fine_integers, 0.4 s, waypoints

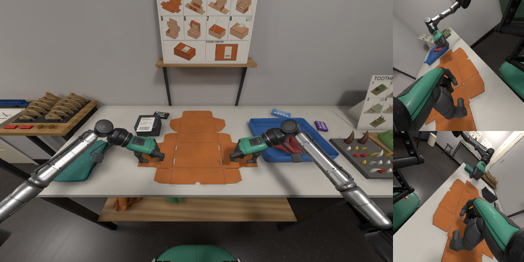R 435 -185 61, 0 14 -99, 0 99 14, 25, tips 17 18 106, 16 73 108, 6 44 74, -10 40 66, -22 39 60. L 438 180 61, 1 -16 -99, -1 99 -16, 22, tips 16 -21 107, 17 -72 108, 6 -44 74, -10 -40 66, -22 -39 60. Base. Head 0 38. Camera 126 0 535, 73 0 -69, 0 -100 0
43474,-18508,6095,16,-31321,-2204,2544,1656,1814,10625,1645,7323,10771,625,4394,7437,-967,4036,6636,-2152,3943,6014,43760,17966,6075,-142,31261,-2459,2150,1645,-2145,10690,1695,-7227,10764,606,-4364,7416,-985,-4027,6621,-2160,-3907,5982,0,0,0,3,6668

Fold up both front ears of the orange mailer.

42040,-18591,2874,16,-31310,-2341,1521,1651,2683,10439,1792,6449,10499,626,4377,7188,-965,4035,6362,-2064,3945,5747,42054,17417,2850,-119,31284,-2484,2148,1648,-2137,10691,1695,-7241,10770,606,-4361,7354,-987,-4032,6628,-2128,-3980,5944,5,-4,-2,8,6649
